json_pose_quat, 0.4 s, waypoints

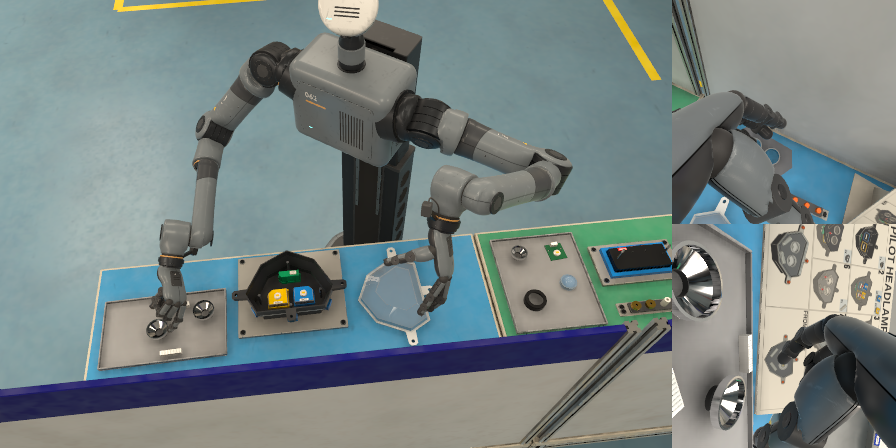R 690 -201 950, 71 -25 -66, 39 92 6, 46, tips 17 4 123, 27 89 125, 6 44 74, -13 41 66. L 451 371 1288, 56 -50 -66, -29 -87 41, 96, tips 17 13 122, 29 -106 123, 6 -107 125, -18 -107 121. Base. Camera 992 561 2322, -47 -31 -82, -53 85 -2
{"right": {"position": [0.690, -0.201, 0.950], "rotation": [0.408, 0.193, 0.891, -0.054], "gripper": 0.046, "thumb": [0.017, 0.004, 0.123], "index": [0.027, 0.089, 0.125], "middle": [0.006, 0.044, 0.074], "ring": [-0.013, 0.041, 0.066]}, "left": {"position": [0.451, 0.371, 1.288], "rotation": [0.250, 0.908, -0.069, 0.328], "gripper": 0.096, "thumb": [0.017, 0.013, 0.122], "index": [0.029, -0.106, 0.123], "middle": [0.006, -0.107, 0.125], "ring": [-0.018, -0.107, 0.121]}, "base": [0.000, 0.000, 0.000]}

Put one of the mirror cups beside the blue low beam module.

{"right": {"position": [0.710, -0.214, 0.919], "rotation": [0.455, 0.224, 0.860, -0.051], "ring": [-0.013, 0.041, 0.067]}, "left": {"position": [0.452, 0.371, 1.288]}}
